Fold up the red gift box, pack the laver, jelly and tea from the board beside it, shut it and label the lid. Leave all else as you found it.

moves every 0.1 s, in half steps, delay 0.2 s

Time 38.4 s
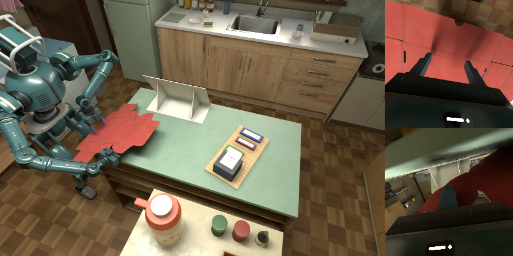C547 R396758453552514584415500553000e297722406 L344769498516599493537500593080e369680558

L534488480487514477500
L524498486483520471496
L517504489479522468500
L513506491478524467495
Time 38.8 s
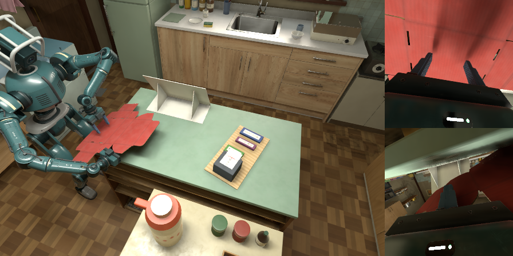C547 R396758453553514584415500553000e297722406 L353764492527595484545502589073e368677559

L512508492481524467500
L511508491482522469495
L507514493485518477500
L504520495489512483500
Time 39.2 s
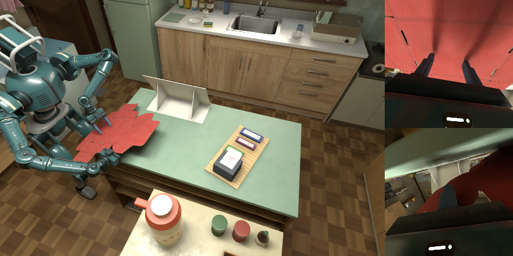C547 R396758453553514584415500553000e297722406 L356766491543584467559502581068e369678560

L503526498493506490500
L503532498
L502532499501502502497
L500530500
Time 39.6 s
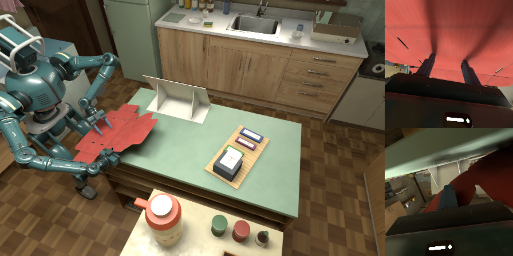C547 R396758453553514584415500553000e297722406 L357769490551573455566499575063e370685559

hold
hold
hold
hold
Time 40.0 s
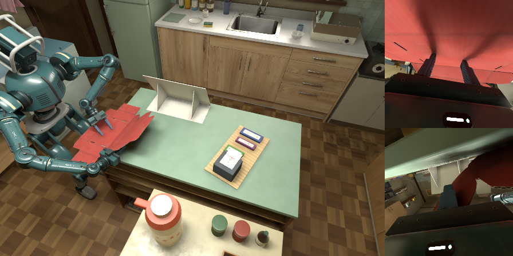C547 R396758453553514584415500553000e297722406 L357770490552572454567500575061e371687559

R500496500502494499500e509490503
R495494503502490499500e515488505
R489488505503482501500
R483484507504474499500
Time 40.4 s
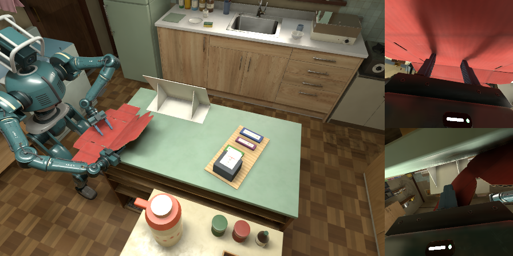C547 R395757453550513585414500551000e298721407 L357770490551572454567500574061e371687560

R477484508504468499500 L497524499505500504500
R471484510503466498500
R464488514500466500500
R458492516498468501500
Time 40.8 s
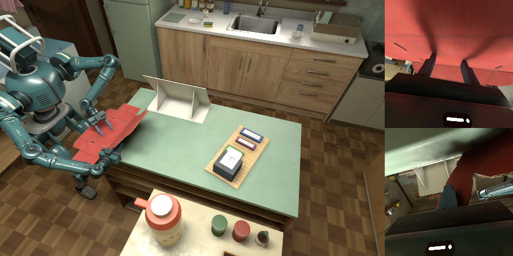C547 R391754455532510594405500533000e303720411 L357771490551572454567501574060e371687560

R454496518496468501500
R454498518493468500500
R453506519489470502500
R453512516487476502500
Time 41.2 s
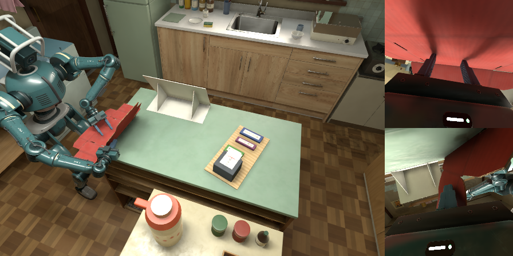C547 R382752458509512599400501509000e307719414 L357771490551572453567501574060e371687560

R455518515483480499500
R456522517478484500500
R461522516473490499500
R464522514472496497500
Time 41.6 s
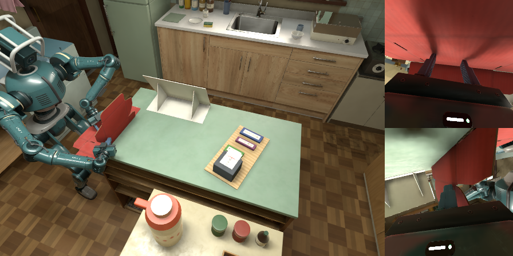C547 R372754462492524597400500492000e306715412 L357771490551572453567501574060e371687560

R467520512469500497500e477454469
R470518513467502498500
R473518510470504498500
R476518511472506497500
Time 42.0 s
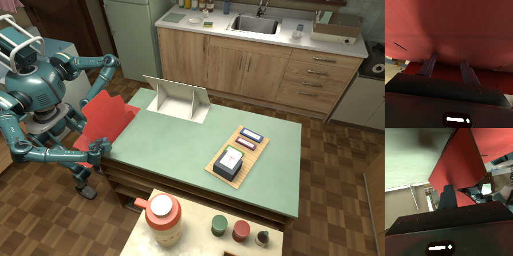C547 R364757466491545589401500490000e301707405 L357771490551572453567501574060e371687560

R479520512476506499500
R480522513481504500500
R483522511489502502500
R487520509
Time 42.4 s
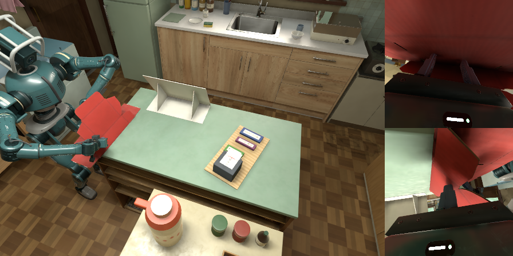C547 R361760468496560580400501494000e297699401 L357771490551572453567501574060e371687560

R493512504503496505500
R503502498508494504500
R518490488512494504500
R533480474514496503500
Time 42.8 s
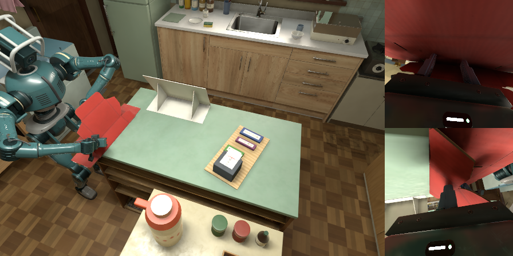C547 R359762469497564577400501495000e296697401 L357771490551572453567501574060e371687560

R543482457518500502500
R546486446520506501500
R540498433517514501500e503520505
R530508422510522501500
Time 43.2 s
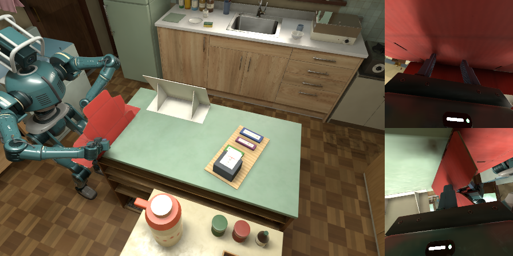C547 R366758462494553584400500493000e299702403 L357771490551572453567501574060e371687560

R518512419503528501500
R506510419497530499500
R496506426496530501500
R493506435494528502500
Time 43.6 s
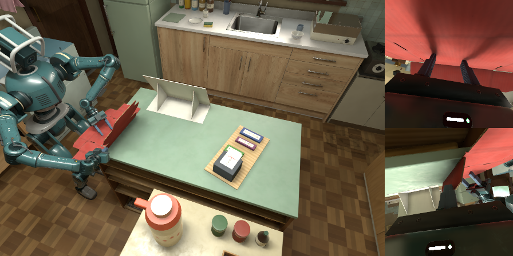C547 R371759446509549587401500510000e297705402 L357771490551572453567501574060e371687560

R493506449494520502500
R496504469496512501500
R500502486
hold
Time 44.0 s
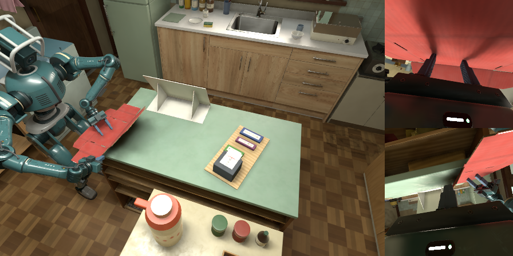C547 R369760434523552582404500527000e287704396 L357771490551572453567501574060e371687560

hold
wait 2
R503504498
R505504497
hold
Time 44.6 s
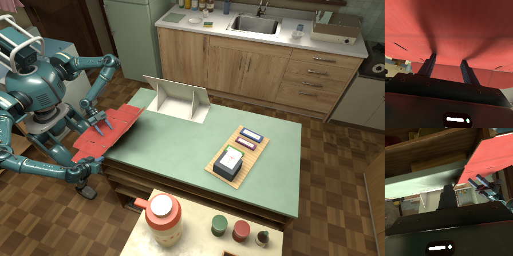C547 R369760433525553581404500529000e286704395 L357771490551572453567501574060e371687560

hold
hold
R489502502503502501500 L500510500e497490488
R472502509506504501500 L500496500506498506500e496480493
R449502517508508502500 L501484502504490509500
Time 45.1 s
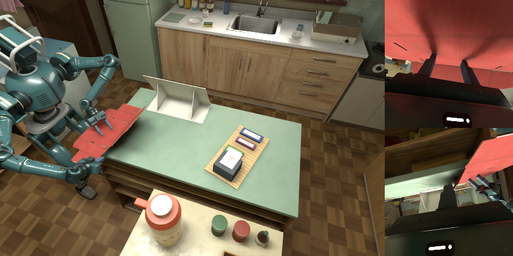C547 R369760432524553581404500529000e286704395 L357771490551572453567501574060e371687560

R428500529510512501500e418492470 L505476504498478516500
R414498533513514501500e405494472 L509486506495468522500
R409498533516514502500e406498478 L511498505493460529497
R409500533516514502500 L512502507492456532500
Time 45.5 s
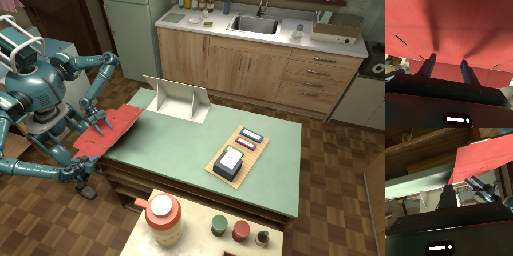C547 R359760436529549582406498534000e274703390 L357768490549577458560505580060e370683561

R409498536516514502500 L510500508493454533500
R409500536516512502500 L510500508494456530500
R408502535517512501500 L512502507492456532500
R413506536520512501500 L512502507492456532500
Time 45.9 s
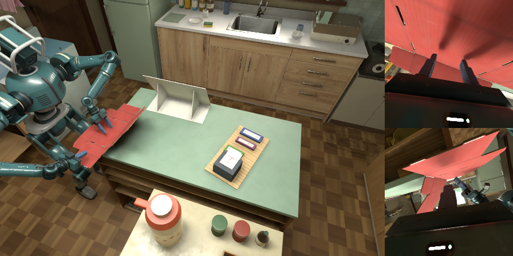C547 R340760444538540583411493544000e253703387 L360767491542585469530520593057e371685566

R416512539522514500500 L510502508492456532497
R419522541524514501500 L510502508494458530500e500508519
R422530542529512500500 L512502507494456530500
R430536544532512498500 L512502507492456532500
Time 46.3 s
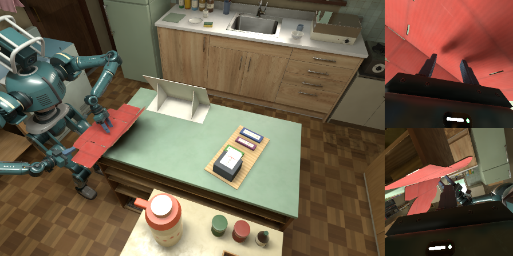C547 R321761452546528584415486552000e234704389 L362767493529592476492528596054e372688571

R439542545531512496500 L510504508492456532497
R460546545528512496500 L512502507492456532500
R486546545524510493500 L512502507494456530500
R509544547520508494500 L512502507494456530500
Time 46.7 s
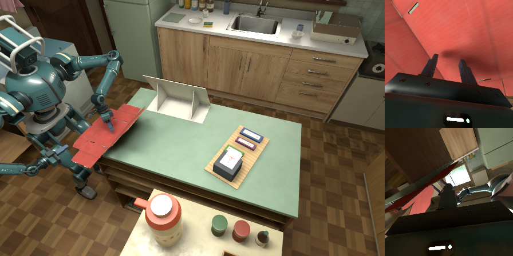C547 R305768461555508583421475555000e232708390 L365767494514597478455526585051e372691576

R525536546514506496500 L509502506492456532497
R537522545508504497500 L509500506491456530500
R544508545503504498500 L510502508493458529500
R548500543502504499500e518542517 L509508506495466525500e496512519
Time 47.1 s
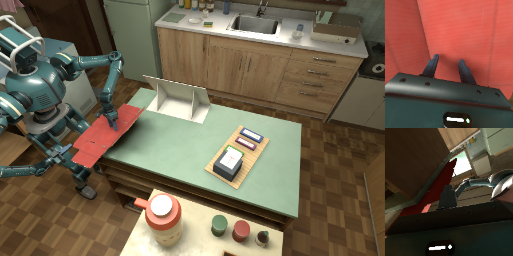C547 R305777470560494579423469556000e244722391 L367767496500597476428517567048e371695582

R545498540e505540518 L505516504495474518500
R531498530500502500500e503530515 L504522502497486509500
R519498518e502520511 L501526502501494504500
R510500508 L500522500
